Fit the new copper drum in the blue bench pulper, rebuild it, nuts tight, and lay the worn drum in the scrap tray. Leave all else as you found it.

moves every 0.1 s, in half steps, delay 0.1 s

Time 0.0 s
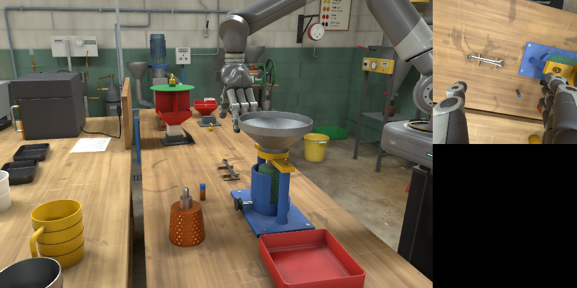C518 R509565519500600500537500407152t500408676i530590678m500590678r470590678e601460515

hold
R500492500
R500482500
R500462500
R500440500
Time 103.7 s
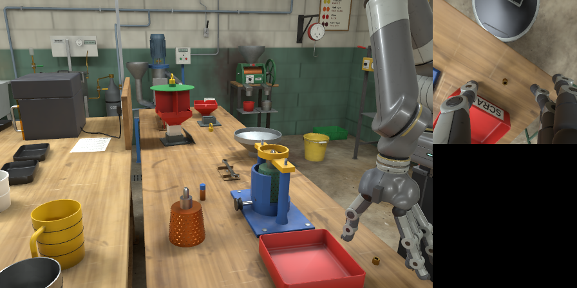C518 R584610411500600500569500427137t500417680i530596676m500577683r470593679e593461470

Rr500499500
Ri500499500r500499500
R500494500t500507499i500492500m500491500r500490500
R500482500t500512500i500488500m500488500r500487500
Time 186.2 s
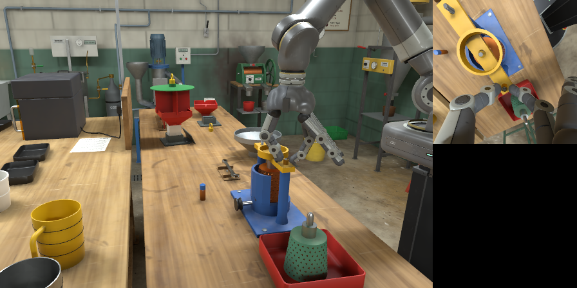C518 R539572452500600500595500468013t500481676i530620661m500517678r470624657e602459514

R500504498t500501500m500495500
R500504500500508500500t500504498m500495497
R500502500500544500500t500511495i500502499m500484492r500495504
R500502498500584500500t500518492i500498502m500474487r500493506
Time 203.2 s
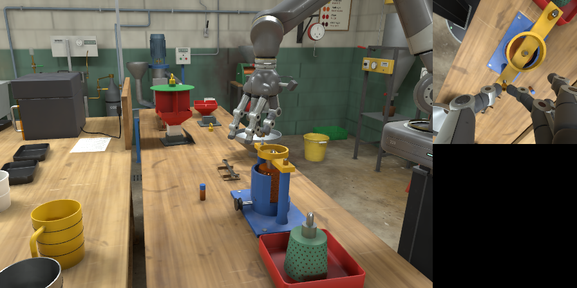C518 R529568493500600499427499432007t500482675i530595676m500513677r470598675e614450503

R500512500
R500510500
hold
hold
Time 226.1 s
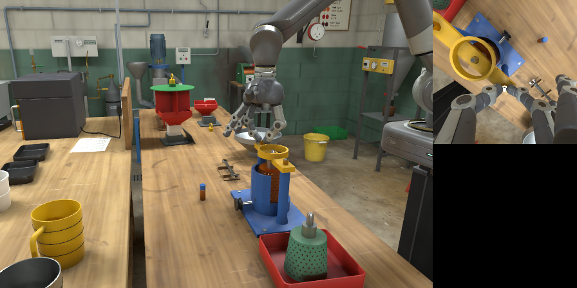C518 R530573493500600500431500573006t500484675i530606671m500513677r470606671e612449495

R500500502500600500500
R500500502500600502500i500495502r500497502
R500500502500600500500i500495502r500500499
R500500502500600500500
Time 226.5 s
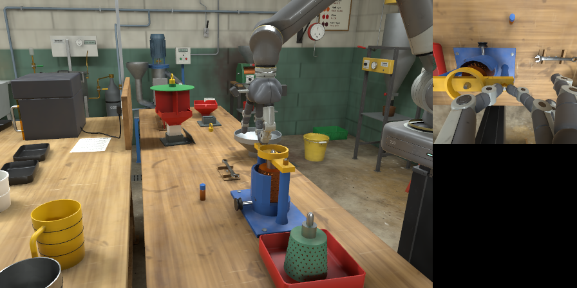C518 R530573493500600499492501600006t500484675i530600674m500513677r470601674e612449492

R500502500500600500500i500496502r500500499
R500500502502592500500r500496502e499500494
R500500502502556500500r500494503
R498502502500520500500
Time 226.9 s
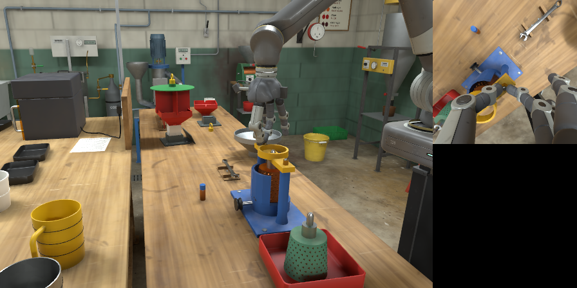C518 R530573493500600500566500576006t500484675i530595676m500513677r470599674e612449489

hold
R500500502
R500500502500504500500
R500500502500540500500
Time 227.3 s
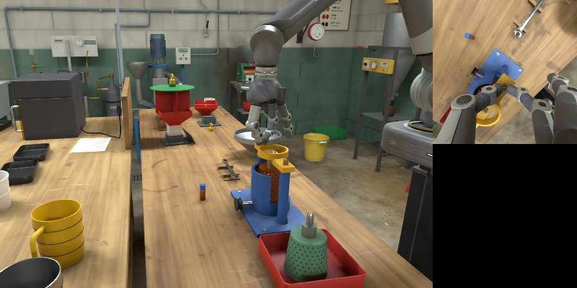C518 R530573493500600500569501573006t500484675i530594676m500513677r470596676e612449489

R500500502500572500500
R500502502500554500500
R500502502500520500500
hold
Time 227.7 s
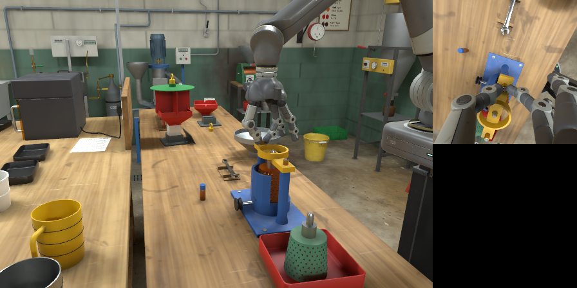C518 R530573493499600499590501544006t500484675i530594677m500513677r470595676e612449488

hold
Rt500513494m500479490r500499500
Rt500505498m500493497
Rt500499500m500501500r500501500
Rt500498500m500502500r500501500
Rt500497500m500503500
Rt500496500m500504500
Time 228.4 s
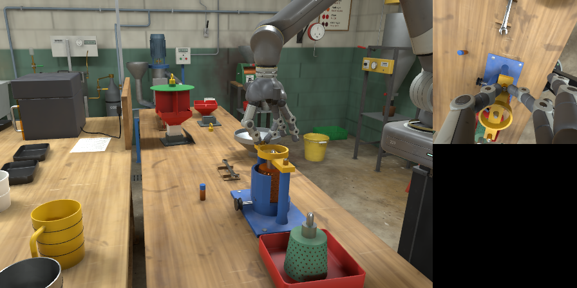C518 R530573493499600500591501542012t500481676i530594677m500516678r470596676e612449488

R500500500t500495500i500515492m500505500r500514492
Rt500495500i500519489m500504500r500520488
Rt500498500i500523485m500503500r500522486
Ri500516489r500515489
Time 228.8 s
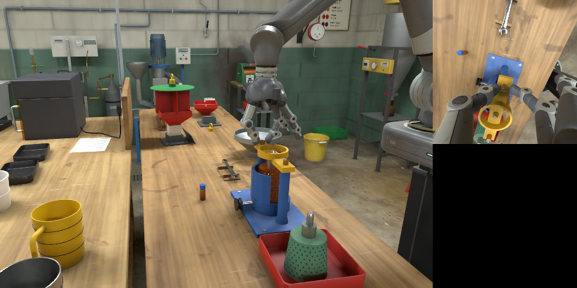C518 R530573493499600500591501542021t500476676i530612666m500521678r470614666e612449488

R500498498i500511492r500510492
R500488500i500506495
R500478500
R500472500r500502498
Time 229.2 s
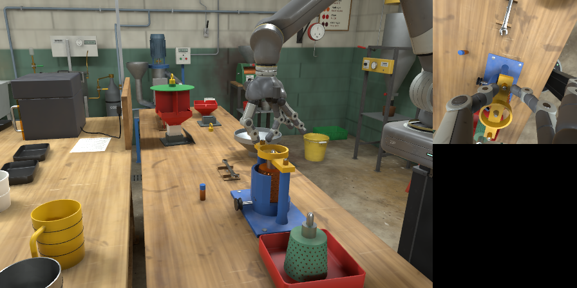C518 R530571493499600499591501542022t500476676i530623659m500521678r470623658e613448488

R500474500i500503497
R500484500r500501499
hold
hold
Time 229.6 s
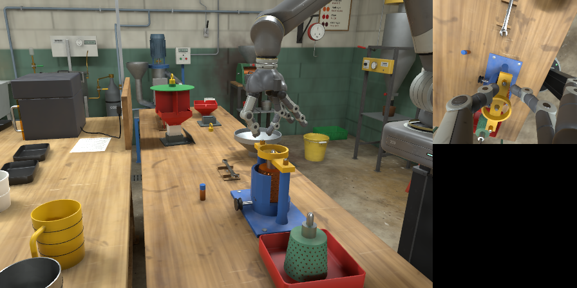C518 R530567493499600500591501542022t500476676i530622659m500521678r470625657e615448488

hold
Rt500497502i500502499m500504502r500498502
Rt500484505i500495504m500519505r500490508
Rt500461507i500482513m500537506r500479516
Rt500444502i500472517m500554501r500472518
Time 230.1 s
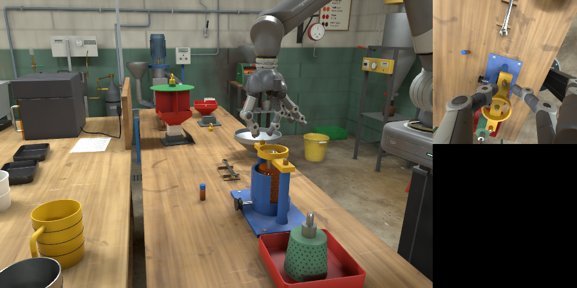C518 R530567493499600500591501542032t500472678i530622660m500527680r470622659e615448488

Rt500446495i500474514m500545497r500476513
Rt500465493m500532494r500485507
Rt500482494m500516495r500493503
Rt500492497
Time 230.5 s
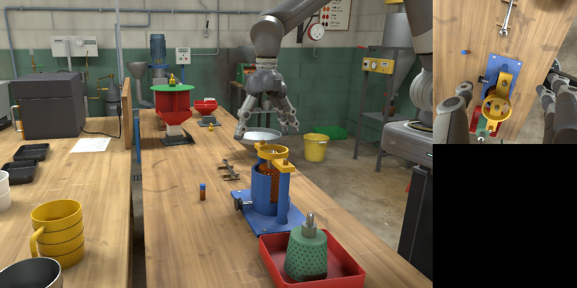C518 R530567493499600500591501542144t500415679i530593677m500583681r470593677e615448488

hold
R500494500500498500500t500506499i500490501m500493500r500491500
R500484502500496500500t500511500i500487501m500488500r500488500
R497484510500486500500t500511499i500488500m500489499r500490499
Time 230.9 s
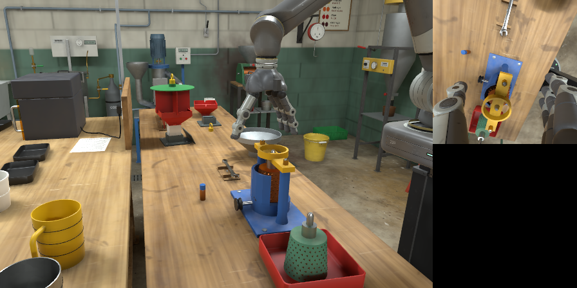C518 R530567493499600500590501543152t500410677i530588678m500588679r470588679e615447488

R490492521502472498500t500509499i500490499m500490499r500490499
R484502534502454498500t500507499i500490499m500489499r500489499
R479512545500438500500t500507500i500489500m500488500r500488500
R478516553500430500500t500507500i500488500m500488500r500488500
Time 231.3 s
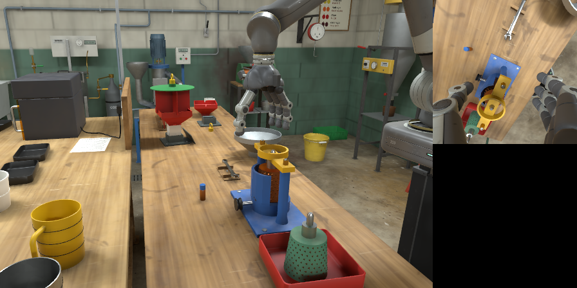C518 R527565498500600500575500566123t500424676i530570678m500570678r470570678e612449490

R478516555502428500500t500507500i500487500m500487500r500487500
R478518553502426500500t500508500i500488500m500488500r500488500
R478518553502426500500t500509499i500488500m500488500r500488500
R478516553502426500500t500509499i500488500m500488500r500488500e478516537
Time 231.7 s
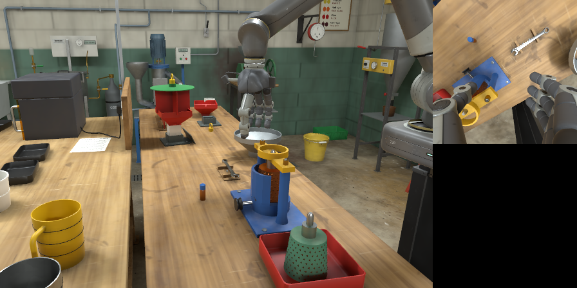C518 R523569509500600501535499594103t500431676i530557678m500557678r470557678e608451494

R478516553502426502500t500510500i500488500m500488500r500488500
R478516553502426502500t500511500i500488500m500488500r500488500
R478516553502426500500t500511500i500488500m500488500r500488500
R478516553500426500500t500511500i500488500m500488500r500488500
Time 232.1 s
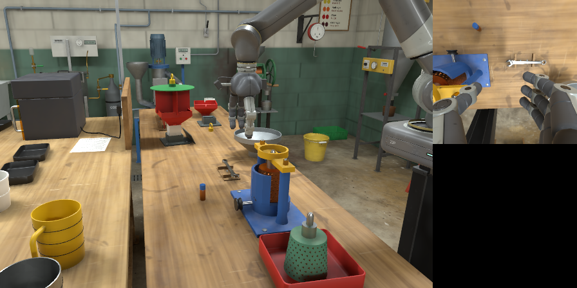C518 R518572521499600502479498598078t500441676i530543678m500543678r470543678e603455502

R478518555500426502500t500512500i500488500m500488500r500488500
R478516555502426504500t500512500i500488500m500488500r500488500
R478516553502426502500t500512500i500490500m500494500r500490500
R478518553502426502500t500512500i500495500m500495500r500495500e490526551
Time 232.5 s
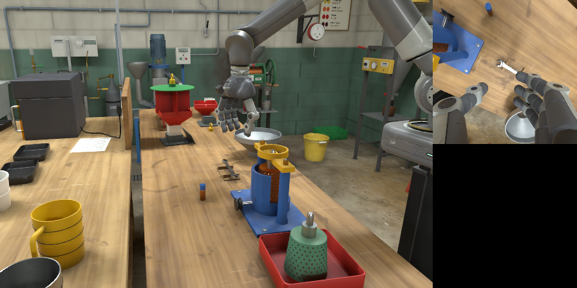C518 R512576534497600502425496566047t500456676i530527678m500527678r470527678e598461513

R478518553500426502500t500512500i500497500m500496500r500497500
R480522555500426502500t500512500m500497500
R478532553500428502500t500505500m500499500
R479552547500436502500t500504498i500497499m500497499r500496499
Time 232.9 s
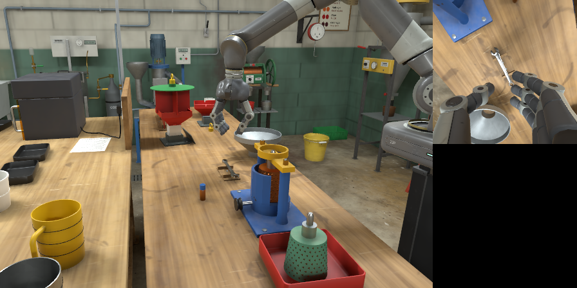C518 R507581546496600500401496515030t500469676i530523678m500522678r470523678e595469525

R484574538500448502500t500503500i500499500m500499500r500499500
R490584523500466502500t500504500
R495584509500484502500
R498568502502494502500t500501500
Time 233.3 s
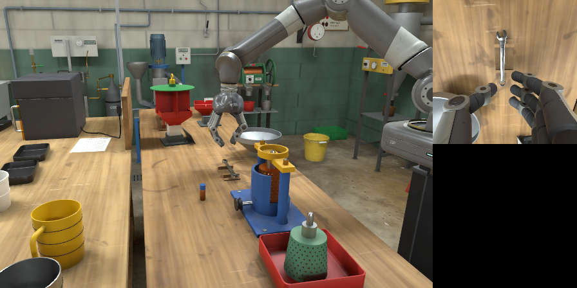C518 R504597553495600498402495481025t500473676i530522678m500522678r470521678e589479533

R500546500t500506498i500497499m500497499r500497499
R500522498t500502500i500501500m500501500r500501500
R500508498t500503500i500499500m500499500r500499500
Rt500499501i500502500m500502500r500502500
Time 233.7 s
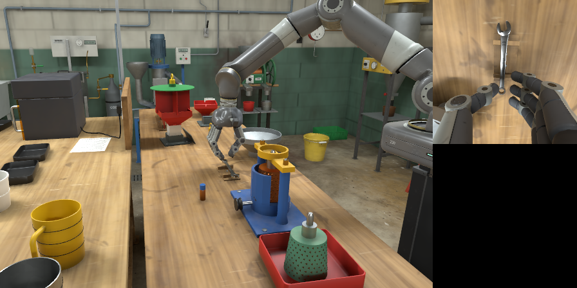C518 R504606553495600499402495479021t500476675i530521678m500521678r470521678e587482534

hold
Ri500501500m500501500r500501500
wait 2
R502506502500498500500
R502514502500494500500
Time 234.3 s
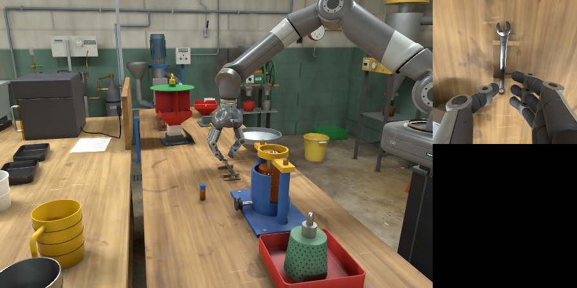C518 R504607553495600499402495479023t500476676i530522678m500522678r470522678e587482534

R500524502500494500500
R500528502500496500500
R500526500e497516512
R500520500e497514512
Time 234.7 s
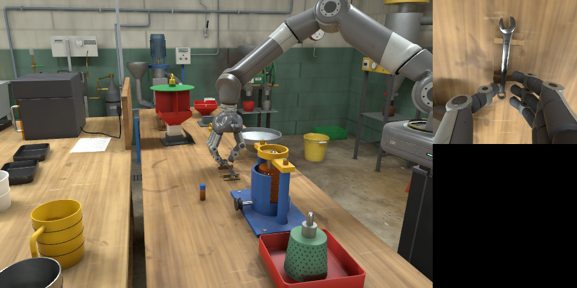C518 R504612553495600499403495475023t500476676i530522678m500522678r470522678e586485536

R500516500e497510506
R500512502e496506502
R502508500e498502500
hold
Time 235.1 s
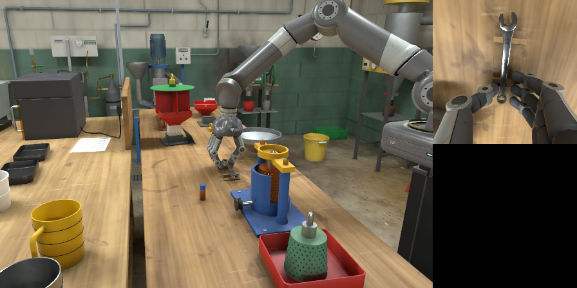C518 R504615554495600499403495476023t500476676i530522678m500522678r470522678e585487537

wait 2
R500500500
Rt500503500i500497500m500497500r500497500
Rt500504500i500496500m500496500r500496500
Rt500504500i500496500
Rt500504500i500496500m500496500r500496500
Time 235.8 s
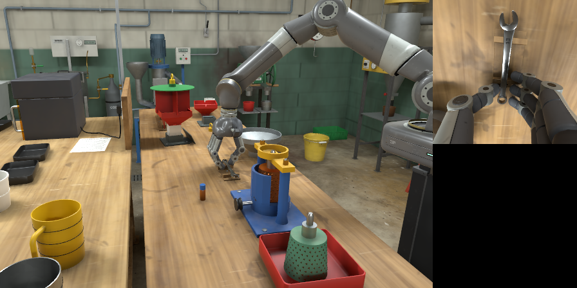C518 R504615554495600499403495476017t500478676i530519678m500519678r470519678e585487537

Rt500505500i500496500m500496500r500496500
Ri500496500m500496500r500496500
Rt500499500i500496500m500496500r500501500
Rt500499500i500501500m500496501r500501500
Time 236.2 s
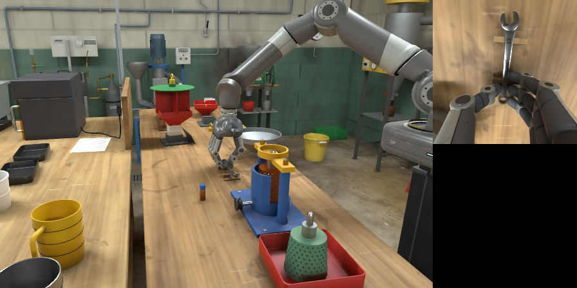C518 R504615554495600499403495475011t500481676i530515678m500515678r470516678e585487537

Ri500501500m500496500
Rt500503499i500499500m500500499r500499500
Rt500509497i500495499m500498498r500496499
Rt500514495i500492498m500495498r500493498
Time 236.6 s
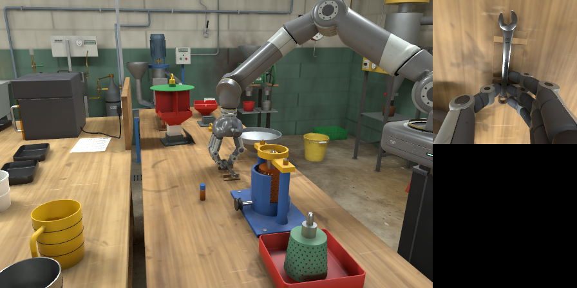C518 R504615554495600499403495475010t500481676i530515678m500514678r470516678e585487537

Rt500514494i500492497m500493497
Rt500509496i500495498m500495498r500495498
Rt500509497
hold
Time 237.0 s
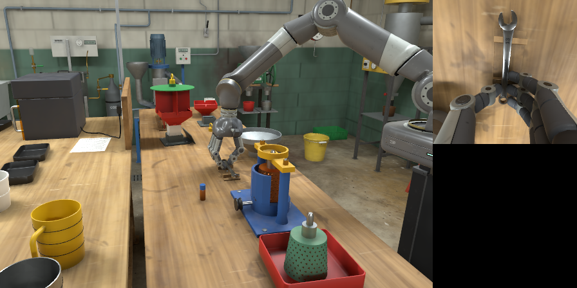C518 R504615554495600499403495475008t500482675i530514678m500513678r470516678e585487537

hold
Rt500512495i500493498m500494498r500494498
Rt500513495m500493498r500493498
hold
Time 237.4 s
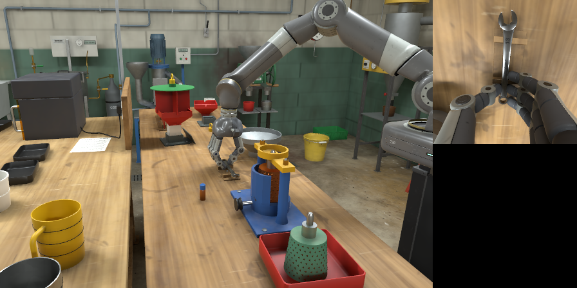C518 R504615554495600499403495475008t500482676i530514678m500513678r470516678e585487537

Ri500493497
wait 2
R500494498
R500486498
R500472498
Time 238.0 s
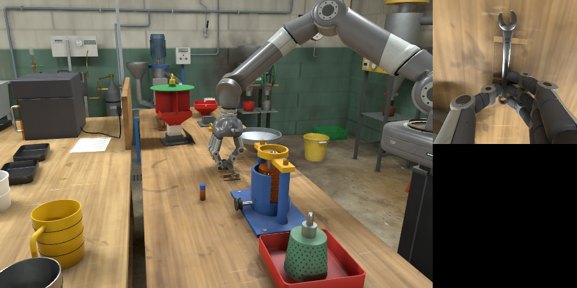C518 R504615554495600499403495476008t500482676i530514678m500513678r470516678e585487537

R500460500
R502442502
R502426502t500515494i500492497m500492497r500492497
R500414500t500517493i500491496m500491496r500491496
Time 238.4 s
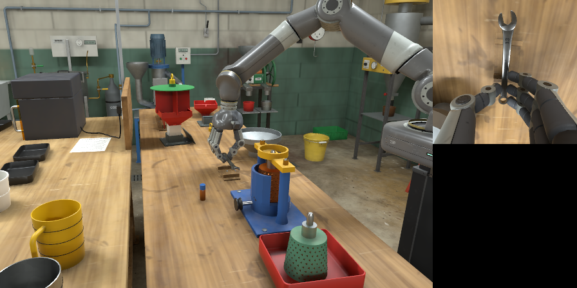C518 R504604554494600499403494476008t500482676i530514678m500513678r470516678e589480534

R500412498t500519492i500490496m500490496r500490496
R500412500
R500412500
R501414494498496500500t500518492
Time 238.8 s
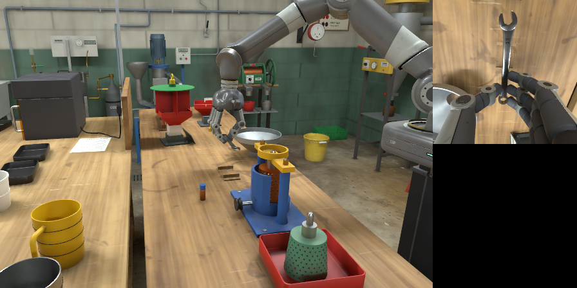C518 R504587553494600499403494476007t500482675i530514678m500513678r470515677e593473531

R502416486498492498500
R507426473500484498500
R509442457500474500500
R515462438500464500500e527474485
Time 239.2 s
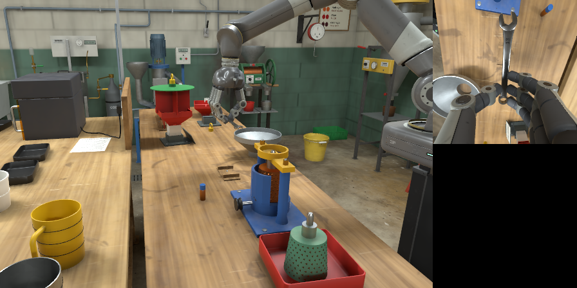C518 R505568549494600498406494467007t500482675i530514678m500513678r470515677e600465525

R518478426500458500500
R519492419500454498500
R521500415498452498500
R521502415498450500500
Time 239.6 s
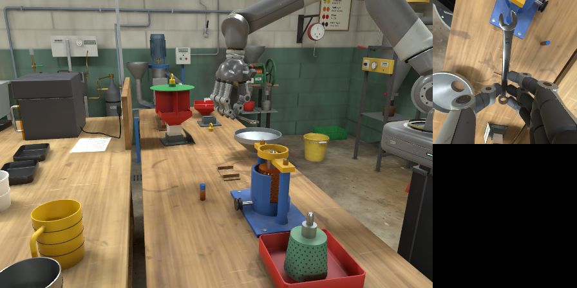C518 R509564532495600497422494438007t500482675i530514678m500513678r470515677e605460521

R521502415498450500500
R521502413498450498500
R519502413500450498500
R519502415500452500500
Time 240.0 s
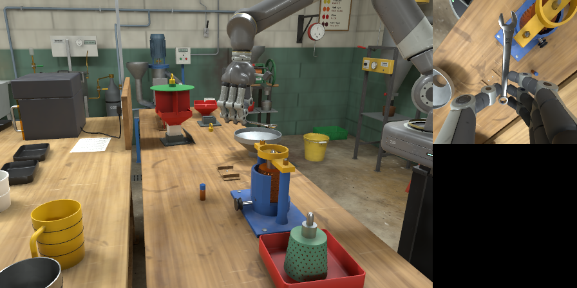C518 R513564516497600495447494415007t500482675i530514678m500513678r470515677e607457518

R521502417498452500500e505494491
R521502415498452498500e501498494
R521502415500452498500
R521502413500450498500
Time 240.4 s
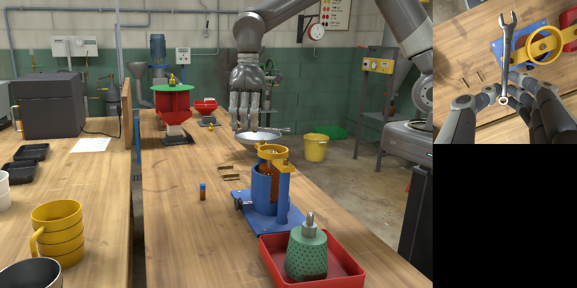C518 R518565497499600494482494402007t500482675i530514678m500513678r470515677e608456515

R521500413498450500500
R519500417498450500500
R519502417498452498500
R521502413498452498500
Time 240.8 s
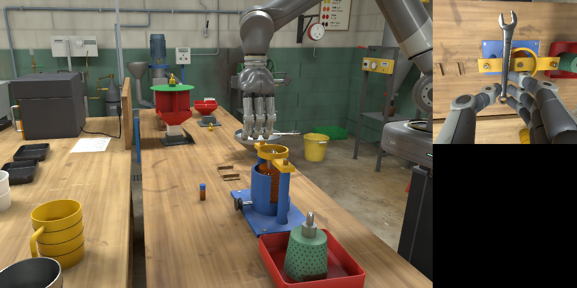C518 R522565478501600494521494402007t500482675i530514678m500513678r470515677e606455511

R521502413500450500500
R521502415500450500500e477510489
R521502415500452498500
R519502415498452498500
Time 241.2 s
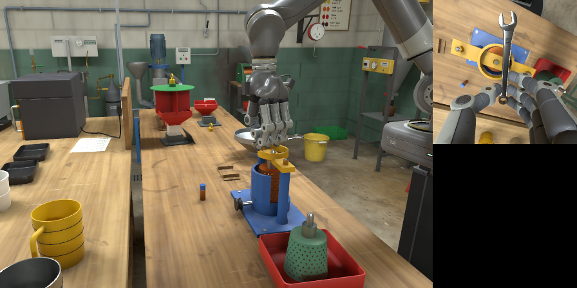C518 R527566457505600495559493420007t500482675i530514678m500513678r470515677e600457507

R519502413498452500500
R521500413500452500500
R521500413500450500500
R521502415500450500500
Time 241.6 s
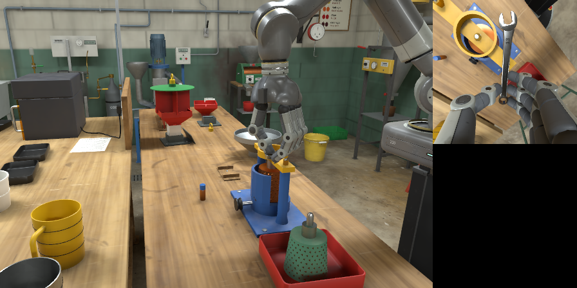C518 R532566438507600497585493447007t500482675i530514678m500513678r470515677e594460501

R519502417500452500500
R519504421500456500500
R517508432500462500500
R513520450500472500500e469524477
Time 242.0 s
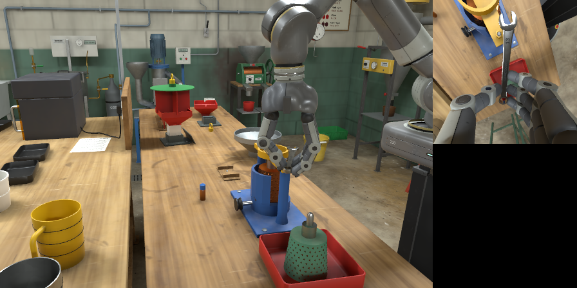C518 R536567422507600499597493477007t500482675i530514678m500513678r470515677e588464495

R507532469500482500500
R502530486
R502522496498498500500
R502512500498498500500
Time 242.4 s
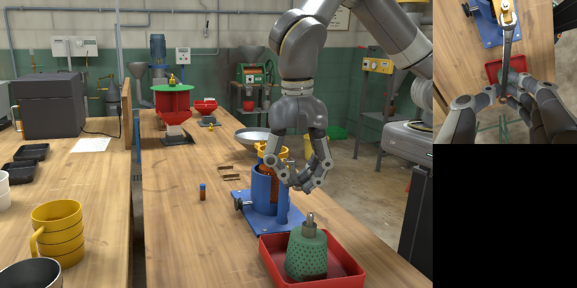C518 R537573414508600501599492492007t500482675i530514678m500513678r470515677e583468490

hold
hold
hold
hold
R497498506500504500500
